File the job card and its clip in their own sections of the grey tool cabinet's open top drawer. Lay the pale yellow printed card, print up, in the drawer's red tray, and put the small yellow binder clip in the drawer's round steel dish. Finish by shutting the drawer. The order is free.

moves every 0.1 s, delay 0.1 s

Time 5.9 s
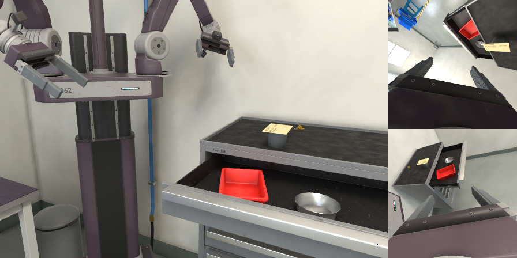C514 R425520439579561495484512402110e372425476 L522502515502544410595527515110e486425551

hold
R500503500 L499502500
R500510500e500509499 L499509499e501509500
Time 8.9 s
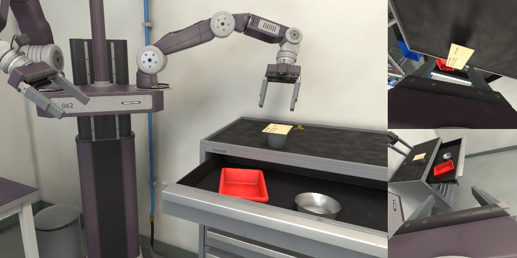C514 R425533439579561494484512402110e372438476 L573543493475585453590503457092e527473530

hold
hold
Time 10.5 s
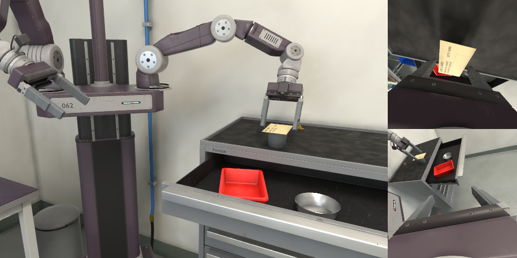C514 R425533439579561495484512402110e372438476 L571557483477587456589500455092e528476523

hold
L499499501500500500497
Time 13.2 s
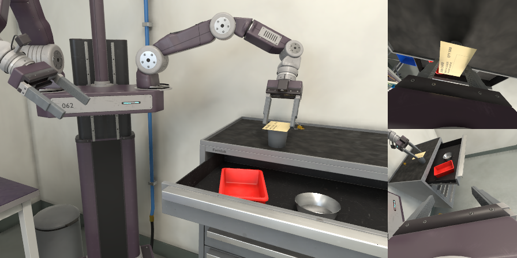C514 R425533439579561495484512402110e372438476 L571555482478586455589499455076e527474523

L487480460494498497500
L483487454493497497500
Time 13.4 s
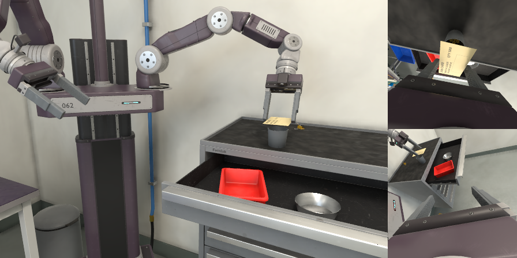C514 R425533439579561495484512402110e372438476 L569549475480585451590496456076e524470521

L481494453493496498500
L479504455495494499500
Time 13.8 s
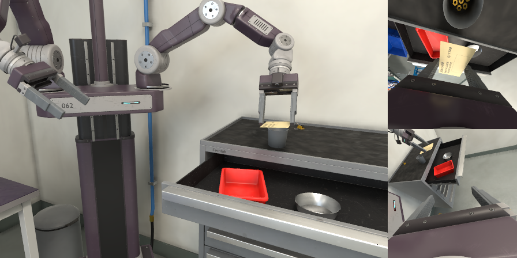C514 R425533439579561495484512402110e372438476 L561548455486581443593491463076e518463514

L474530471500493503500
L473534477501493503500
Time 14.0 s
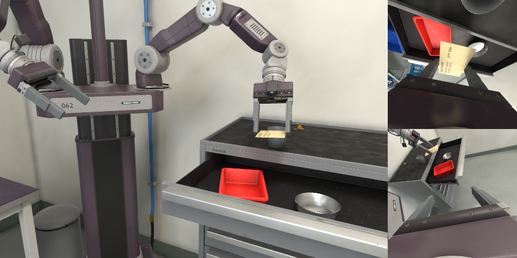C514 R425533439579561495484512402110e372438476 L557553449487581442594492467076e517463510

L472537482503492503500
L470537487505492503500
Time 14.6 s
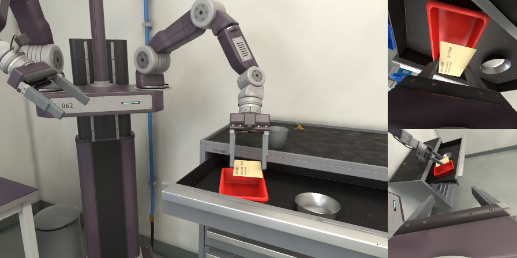C514 R425533438579561495484512402110e372438476 L538576439492585449599500484076e513467498

hold
hold
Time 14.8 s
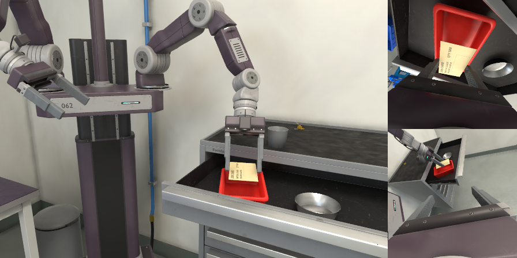C514 R425533439579561495484512402110e372437476 L536577440493587451599500486076e511467496

L500499501
hold
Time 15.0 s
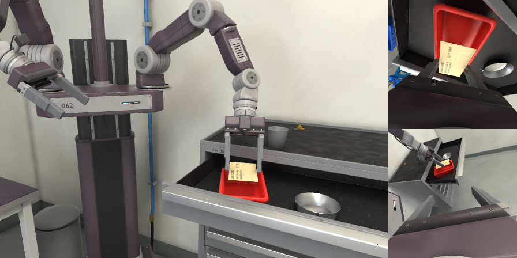C514 R425533439579561495484512402110e372438476 L536577440493587451599500486076e511467496

hold
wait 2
L500499502
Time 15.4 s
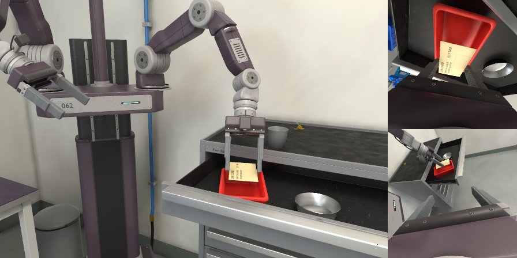C514 R425533439579561495484512402110e372438476 L536578440493587451599500486076e511467496

hold
L499499501
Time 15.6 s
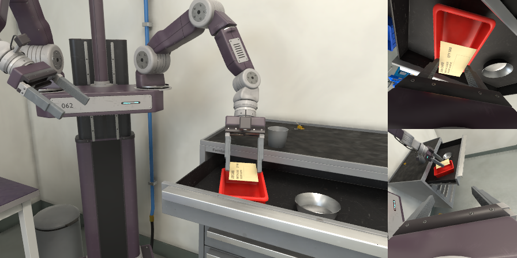C514 R425533439579561495484512402110e372438476 L537578440493587451599500486076e511467496

hold
L499504501
L500514501
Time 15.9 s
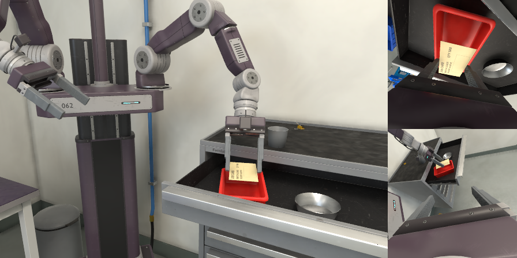C514 R425533439579561495484512402110e372438476 L537578440493587451599500486076e512467496

L500521500499499500500
L500522500
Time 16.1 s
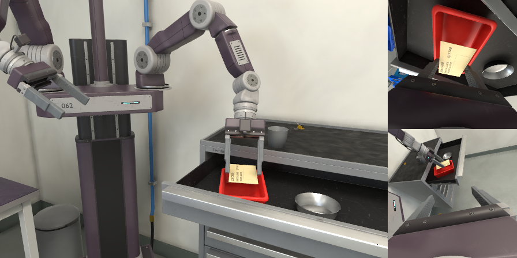C514 R425533439579561495484512402110e372438476 L537580440493587451599500486076e513469496

L500521501
L499521501500500499500
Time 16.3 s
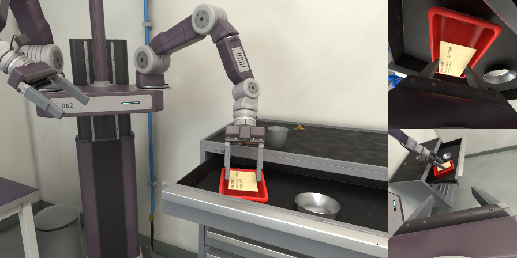C514 R425533439579561495484512402110e372438476 L537586440493586450599501486076e514473495

L499520501
L499519501
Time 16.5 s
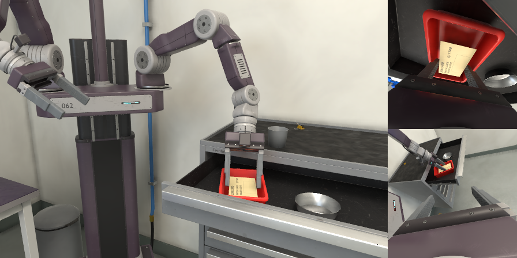C514 R425533439579561495484512402110e372438476 L537591440493586450599500486076e515477494

L499514501
hold
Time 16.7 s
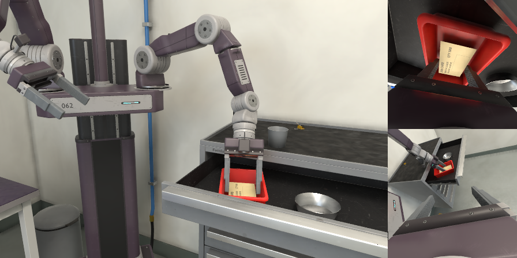C514 R425533439579561495484512402110e372437476 L537595440493586450599500486076e516481493

L500500501500500500503
hold
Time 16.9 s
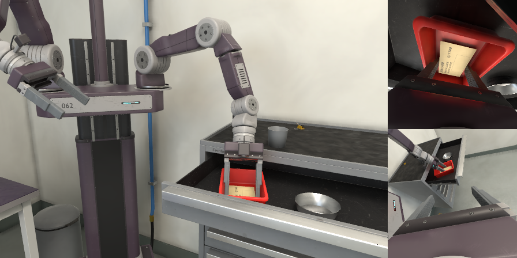C514 R425533439579561495484512402110e372438476 L537597440493586450599500486076e517482492

hold
hold
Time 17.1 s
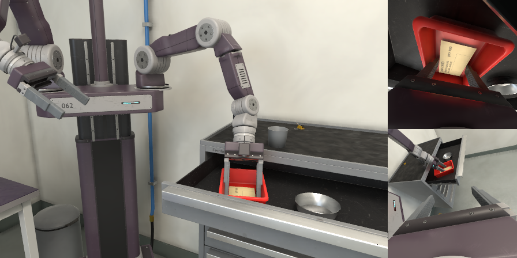C514 R425533439579561495484512402110e372437476 L537597440493586450599500486079e517482493

L499498500500500500497
L499496500
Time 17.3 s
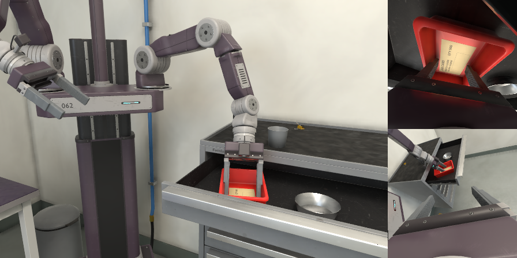C514 R425533439579561495484512402110e372438476 L537597440493587450599500486079e517482493

L499495501
hold
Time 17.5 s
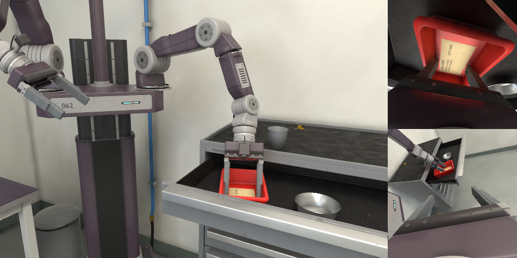C514 R425533439579561495484512402110e372438476 L537596440493587450599500486077e517482493

L499498500500500500497
L499499500
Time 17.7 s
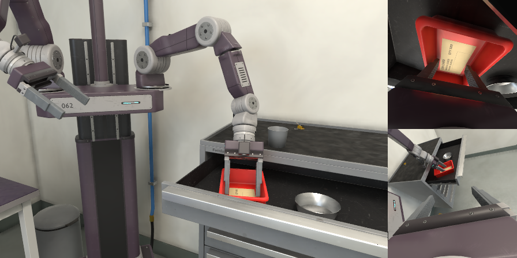C514 R425533439579561495484512402110e372438476 L537596440493587450599500486076e517481493

hold
hold
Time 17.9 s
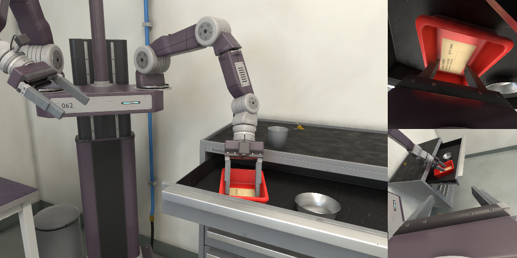C514 R425533439579561495484512402110e372438476 L537596440493587450599500486073e517481493

hold
L499483501
L500466501499500499500
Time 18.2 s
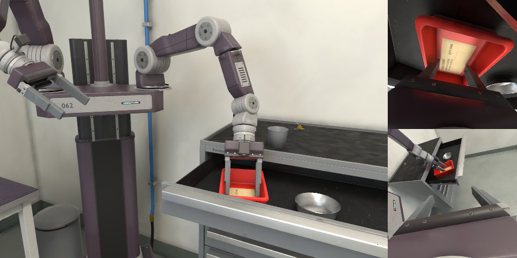C514 R425533439579561495484512402110e372438476 L537596440493587451599500486073e517481493

L501457502
L502454504500501498470
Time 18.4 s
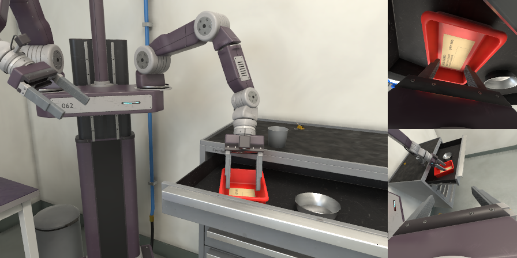C514 R425533439579561495484512402110e372437476 L537591440493586450599500486073e515475494

L506453507500503495500
L510452511499504492500
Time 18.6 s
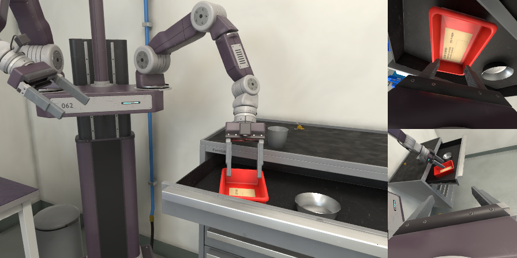C514 R425533439579561495484512402110e372438476 L537579440494586450599498486073e512468496

L514452516500505489500
L518454521501506487500
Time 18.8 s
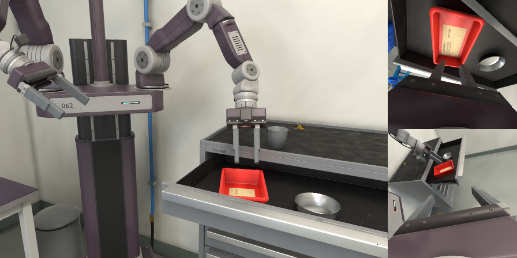C514 R425533439579561495484512402110e372438476 L540569442498586449598492483043e509460500

L522460527503507486500
L526466531505508485500
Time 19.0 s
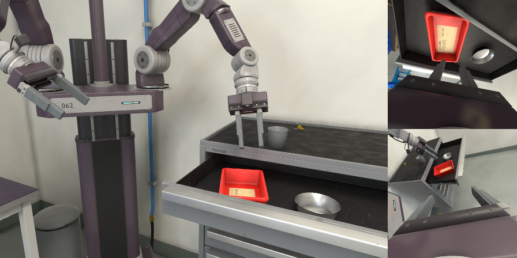C514 R425533439579561495484512402110e372438476 L544559446504586450596483479043e505453505

L529473534507508485500
L530479535509508485500
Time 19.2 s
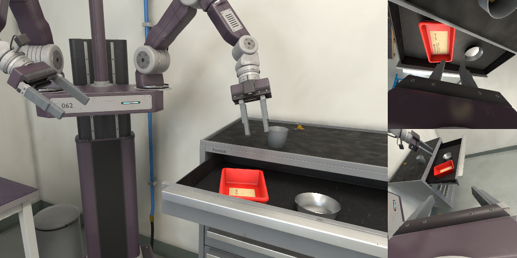C514 R425533439579561495484512402110e372438476 L549552453511587452593473473043e502449510

L531484537510508485500
L532488539511508485500
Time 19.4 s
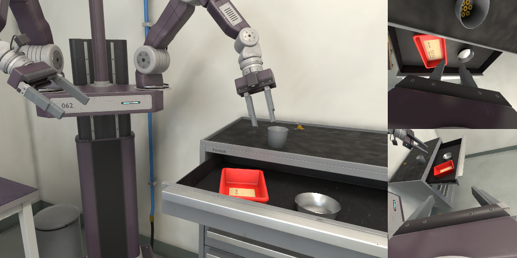C514 R425533439579561495484512402110e372438476 L555547460518588456587465466043e500446513

L532492540512507487500
L532494542513507488500
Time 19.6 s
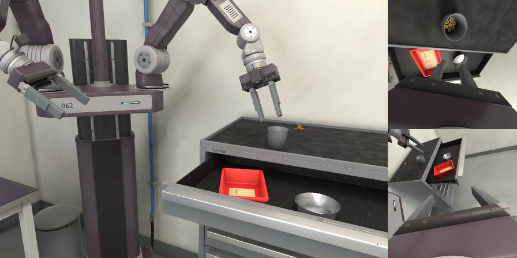C514 R425533439579561495484512402110e372438476 L561545466523589460583460460043e500445516

L533497544514507488500
L533500544515507489500
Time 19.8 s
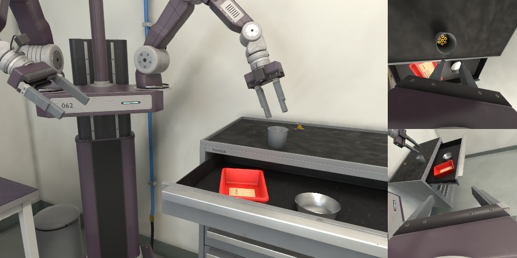C514 R425533439579561495484512402110e372438476 L569544477531590468575456450043e501445518

L531502545516508490500
L531504546516508491500
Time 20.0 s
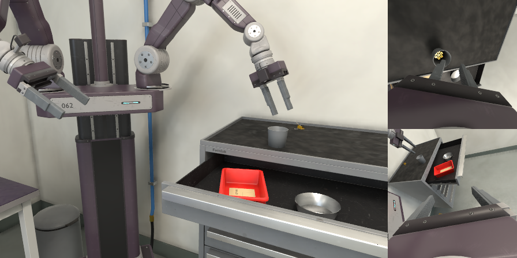C514 R425533439579561495484512402110e372438476 L576544486536590475568456442043e502446520

L530506547516507492500
L529508548516507492500
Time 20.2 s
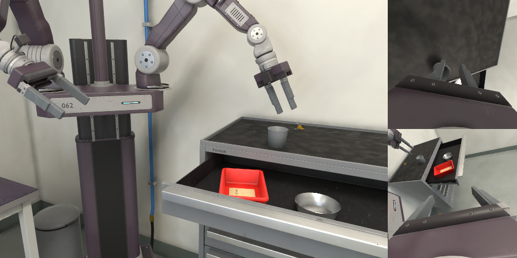C514 R425533439579561495484512402110e372438476 L583545495541590483562459433043e505447522

L529509549517508493500
L528511549517509494500
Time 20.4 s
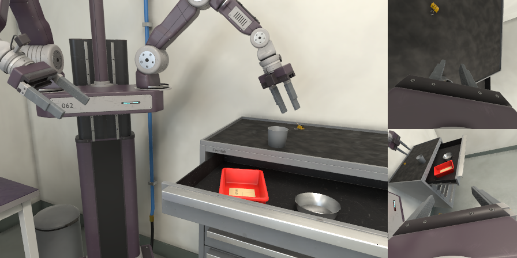C514 R425533439579561495484512402110e372438476 L588546503543589489557463427043e508449523

L526513549517509495500
L525514549517509496500
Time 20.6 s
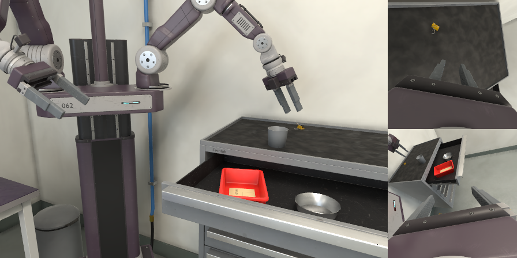C514 R425533439579561495484512402110e372438476 L595549515548588498549472418043e512452526

L523514548517509497500
L521515546516508498500
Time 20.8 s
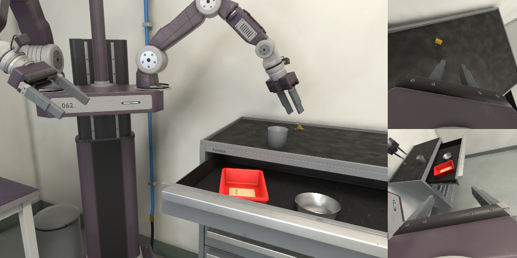C514 R425533439579561495484512402110e372438476 L601552526550587505543481412043e515456528

L517513539514507498500
L512510530510506498500
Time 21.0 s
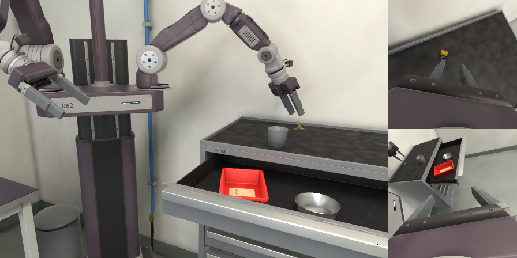C514 R425533439579561495484512402110e372438476 L604555533551585510538488408043e519460531

L506505517506503499500
L502500506503501499500
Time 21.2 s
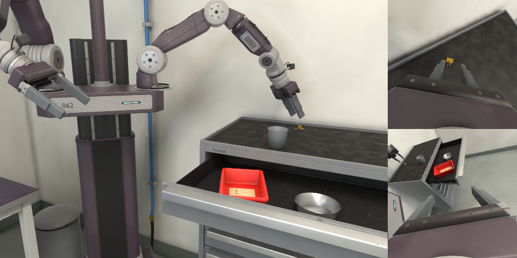C514 R425533439579561495484512402110e372438476 L608559542553584515532497405043e521463533

hold
L499499500
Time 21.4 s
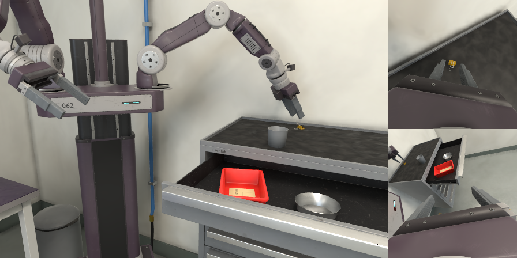C514 R425533439579561495484512402110e372438476 L609559543553583517531499405043e522463533

hold
L500501501
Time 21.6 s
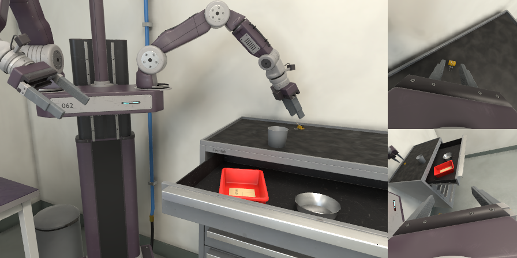C514 R425533439579561495484512402110e372438476 L609559543553583517531499405043e522463533

L504511501
L508522501500500501500
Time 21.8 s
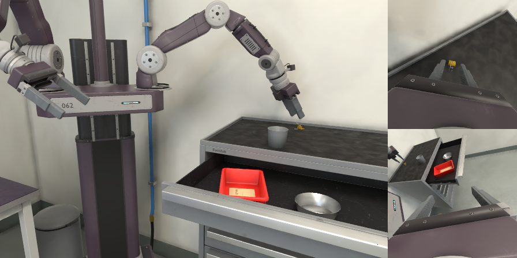C514 R425533439579561495484512402110e372438476 L609559543553583517531499405043e522464533

L511526502
L510522503
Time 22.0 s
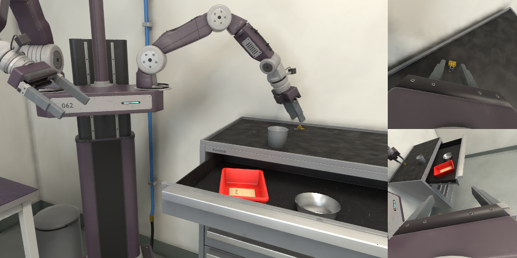C514 R425533439579561495484512402110e372438476 L610563544553583517531500405043e525468533

L506512502
hold
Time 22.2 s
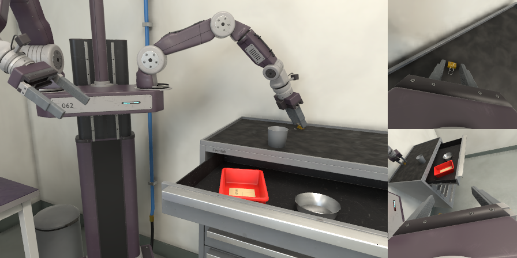C514 R425533439579561495484512402110e372438476 L613570544552584517531500405043e527473533

hold
L498498501500500499496
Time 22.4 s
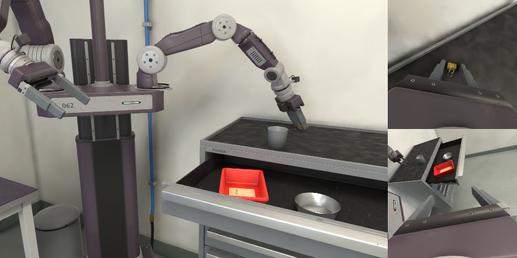C514 R425533439579561495484512402110e372438476 L614571544552583517531500405043e528474533

hold
L500499500500499500496
